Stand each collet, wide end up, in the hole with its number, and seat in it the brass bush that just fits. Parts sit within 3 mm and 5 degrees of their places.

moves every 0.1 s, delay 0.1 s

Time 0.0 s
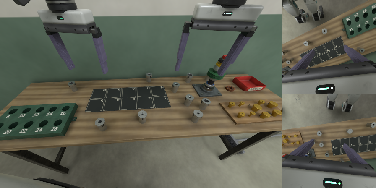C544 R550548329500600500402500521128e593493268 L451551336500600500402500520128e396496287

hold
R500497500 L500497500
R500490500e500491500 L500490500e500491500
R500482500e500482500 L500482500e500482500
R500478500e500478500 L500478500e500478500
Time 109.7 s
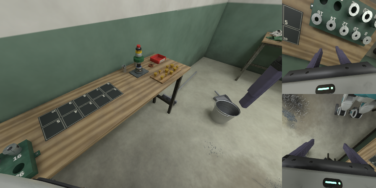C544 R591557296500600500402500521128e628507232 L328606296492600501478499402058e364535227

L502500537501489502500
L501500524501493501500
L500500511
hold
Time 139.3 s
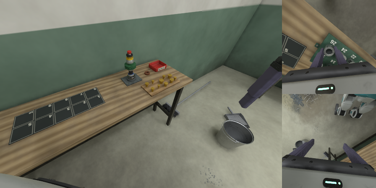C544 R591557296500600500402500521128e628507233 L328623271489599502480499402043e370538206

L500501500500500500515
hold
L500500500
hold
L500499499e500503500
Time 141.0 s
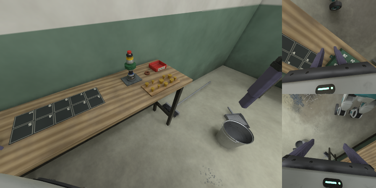C544 R591557296500600500402500521128e628507233 L363612284495600500480499402042e368536210

L543500516500500496500e493503518
L539500515e493503520
L530500511500500498500e496503517
L519500507500500498500
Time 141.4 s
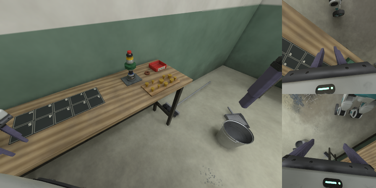C544 R591557296500600500402500521128e628507232 L381612290499600500480500402042e366537218

L509500503
L503500501
hold
hold
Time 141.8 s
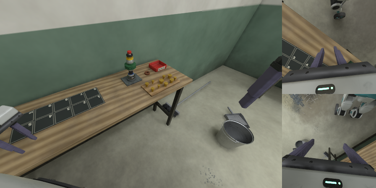C544 R591558296500600500402500521128e628507233 L385612291500600500480500402042e365537219

hold
hold
hold
L499500501
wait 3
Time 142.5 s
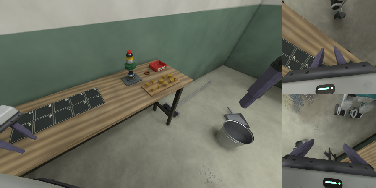C544 R591558296500600500402500521128e628507233 L384612292500600500480500402042e365537219

B503500497
B509500487
B519500474
R501501501 L502500502 B528499461
B537498449
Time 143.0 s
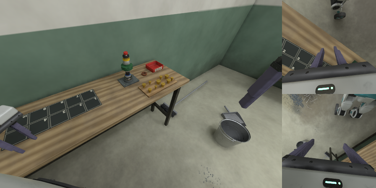C544 R591557296500600500402500521128e629507232 L385612292500600500480500402042e366537224

B543497440
R501500500 L501500501 B548497434
B551497429
R501500500 B551497427
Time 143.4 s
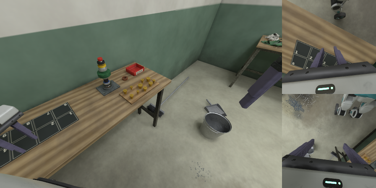C544 R591557295500600500402500521128e629507231 L385612292500600500480500402042e366537227

R501501500 L500500500 B550497429
B548497434
B543497440
B536498448
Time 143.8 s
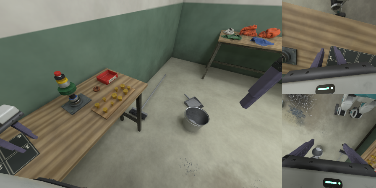C544 R591558295500600500402500521128e629507231 L385612292500600500480500402042e366537225

B529499459
R499499499 B520499472
L499500499 B510499485
R499499500 L499500498 B506500494
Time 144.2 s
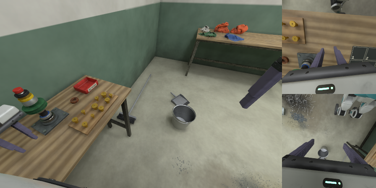C544 R591558295500600500402500521128e628507232 L385612292500600499480499402042e365537220

R499499499 B512500492
L499500500 B525500482
L501500503 B538499472
R502502502 B548499465
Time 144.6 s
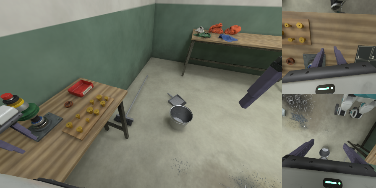C544 R591557296500600501402500521128e629507234 L385612292500600500480500402042e366537224

B556498460
B560498456
L501500501 B561498455
B558498457
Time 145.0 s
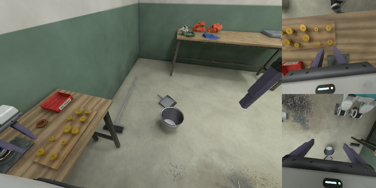C544 R591558296500600500402500521128e628507232 L385612292500600500480500402042e365537220

B552498462
B544498467
B534499474
B522499484
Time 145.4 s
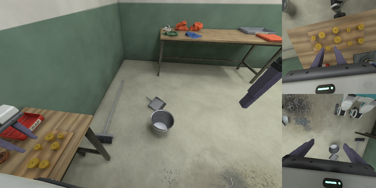C544 R591558295500600500402500521128e629507232 L385612292500600500480500402042e365537222

R499499499 L499500498 B509500493
hold
L499500498
hold
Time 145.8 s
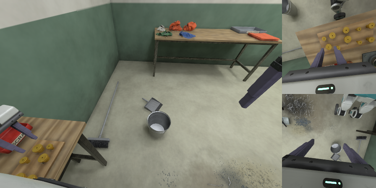C544 R591558296500600500402500521128e628507233 L385612292500600500480500402042e365537220

hold
hold
hold
hold
hold
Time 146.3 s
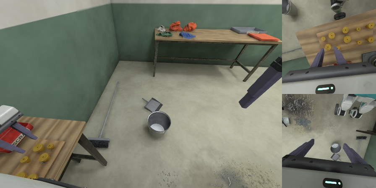C544 R591558296500600500402500521128e628507233 L385612292500600500480500402042e365537220

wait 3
L499511502
L498521504
L498525504
L499524503
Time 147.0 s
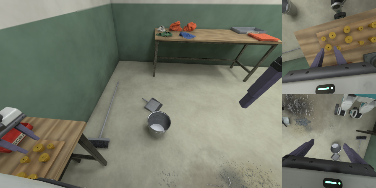C544 R591558296500600500402500521128e628507233 L384618293500600500480500402042e365536222

L499520501
L500516500
L500509500
hold
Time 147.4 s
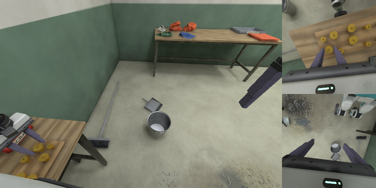C544 R591558296500600500402500521128e628507233 L384626293500600500480500402042e364536225

hold
L500500500500500500460
L500500500500500500460
L500500500500500500460
L500500500500500500461
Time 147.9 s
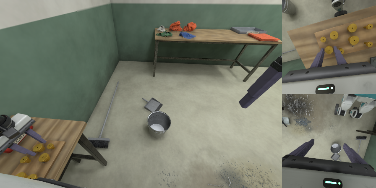C544 R591558296500600500402500521128e628507233 L384627293500600500480500402034e364536225

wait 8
L500500499
hold
hold
hold
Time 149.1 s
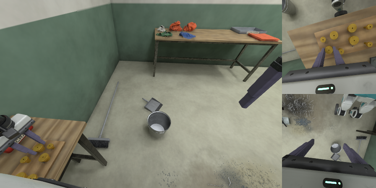C544 R591558296500600500402500521128e628507233 L384627293500600500480500402034e364536225

L500492500e500503497
L500483500e501504493
L500472500
L499464500
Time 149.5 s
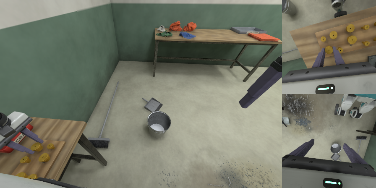C544 R591558296500600500402500521128e628507233 L384617293500600500480500402034e365537222

L495463500
L491467501
L489478501
L489490501e500502499
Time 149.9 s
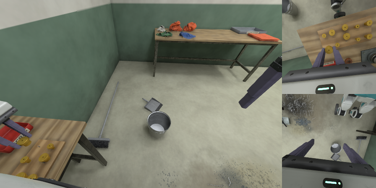C544 R591558296500600500402500521128e628507233 L380605293500600500480500402034e365536220

L493497501e501503499
Le500502500
hold
hold
B499500500
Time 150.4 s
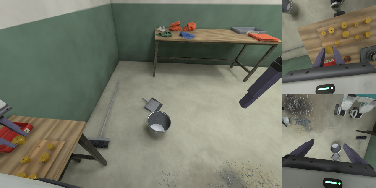C544 R591558296500600500402500521128e628507233 L379605293500600500480500402034e365537220

B495500501
L500499500 B487500502
B477500504
B468500505
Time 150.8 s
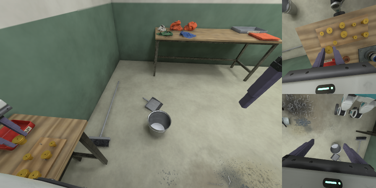C544 R591558296500600500402500521128e628507232 L379605293500600499480499402034e365537219

B460500507
B453499508
B447499509
B442500510
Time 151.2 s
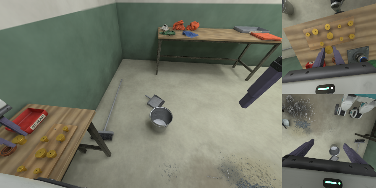C544 R591558296500600500402500521128e629507235 L379605293500600500480500402034e366537223

B438500510
B435499511
B433499511
B433499511
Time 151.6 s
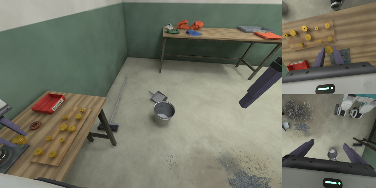C544 R591558296500600500402500521128e629507236 L379605294500600500480500402034e366537224

B434499511
B437500511
B441500510
B446500509
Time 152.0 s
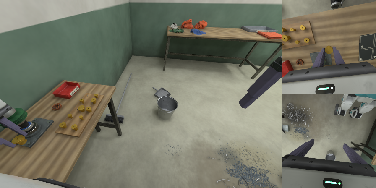C544 R591558296500600500402500521128e629507235 L379605294500600500480500402034e366537223

B452499508
B458499507
B466500506
B475500504
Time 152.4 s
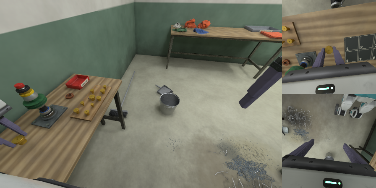C544 R591558296500600500402500521128e628507233 L379605294500600500480500402034e365537220

B484500502
B493500501
B495500503
B490500508
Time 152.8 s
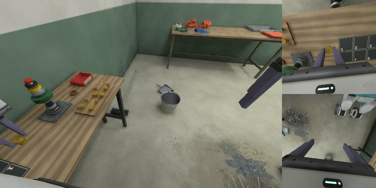C544 R591558296500600500402500521128e628507232 L379605293500600500480500402034e365537220

B480500515
L499499498 B470500522
L499499498 B461499529
B454498534
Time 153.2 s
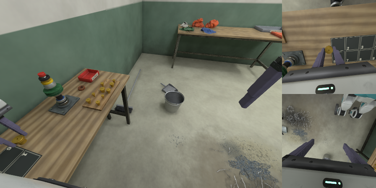C544 R591558296500600500402500521128e628507232 L379605293500600500480500402034e365537220

R500500500 B449498538
L500499499 B443498543
R499500500 B439498546
R499499499 B436497548
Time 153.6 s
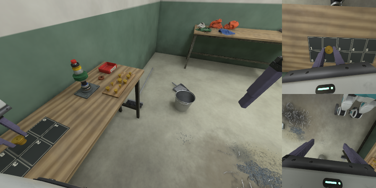C544 R591558296500600500402500521128e628507233 L378605293500600500480500402034e365537219

L500499499 B434497550
B432497551
B433497551
B435496549
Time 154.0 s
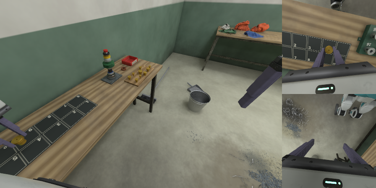C544 R591558296500600500402500521128e628507233 L378605293500600500480500402034e366537219

B438497547
B442498544
B447498540
B454498535
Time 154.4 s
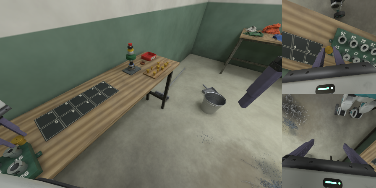C544 R591557296500600500402500521128e629507234 L379605293500600500480500402034e366537224

B461499530
B468499524
B477500517
R501501500 L501500502 B486500510
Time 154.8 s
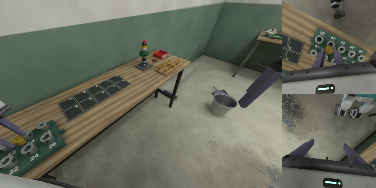C544 R591557296500600500402500521128e628507234 L378605294500600500480500402034e366537221

R502501501 B495500504
L501500501
hold
hold
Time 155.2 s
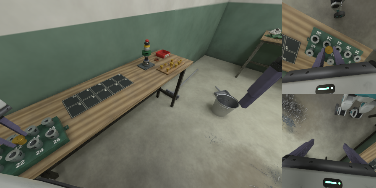C544 R591558296500600500402500521128e628507232 L379605293500600500480500402034e365537220

hold
hold
hold
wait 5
L504504503
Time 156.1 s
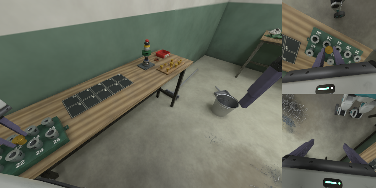C544 R591558296500600500402500521128e628507233 L379605293500600500480500402034e365537220

L507508505
L506510505
L505509504
L503509502
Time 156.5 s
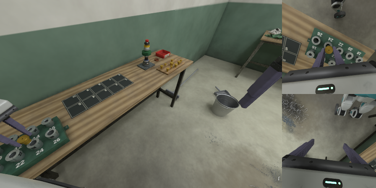C544 R591558296500600500402500521128e628507233 L381609295500600500480500402034e365536223

L501508501
L499507500
L500508500
L500511499
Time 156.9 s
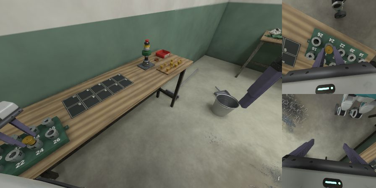C544 R591558296500600500402500521128e628507233 L381613296500600500480500402034e364536223

L500513500
L500511500
L500508500
hold
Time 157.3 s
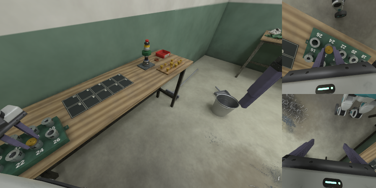C544 R591558296500600500402500521128e628507233 L381618296500600500480500402034e364536224

hold
hold
L500501500500500500510
L500500499
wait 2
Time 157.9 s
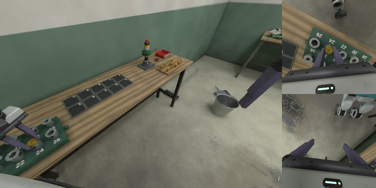C544 R591558296500600500402500521128e628507233 L381618296500600500480500402044e364536224

hold
hold
L500496500
L500490501
L504487506e498503504
